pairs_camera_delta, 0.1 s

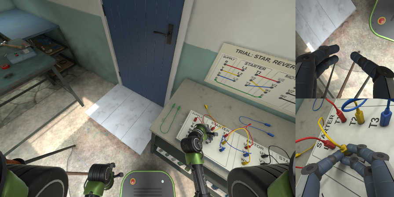R 376 217 719, 72 29 63, -12 95 -30, 0, tips 0 -10 144, 12 12 146, -12 -3 142. L -221 448 734, -7 20 98, 16 97 -19, 21, tips 0 20 145, 12 -19 147, -12 -19 147. Base. Head 0 53. Camera 1552, 0 -61 -80

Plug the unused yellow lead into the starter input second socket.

R: position x=+4 y=+7 z=+10 rotation rx=-0.2 ry=-0.2 rz=+0.2 thumb thumb_x=+0 thumb_y=+21 thumb_z=-11 index index_x=+0 index_y=-25 index_z=-13 middle middle_x=+0 middle_y=-10 middle_z=-6 | L: position x=+0 y=+0 z=+0 rotation rx=-0.1 ry=-0.1 rz=+0.1 grip=-1 thumb thumb_x=+0 thumb_y=+0 thumb_z=+0 index index_x=+0 index_y=+0 index_z=+0 middle middle_x=+0 middle_y=-1 middle_z=+0 | base forward=+0 left=+0 turn_left=+0.0
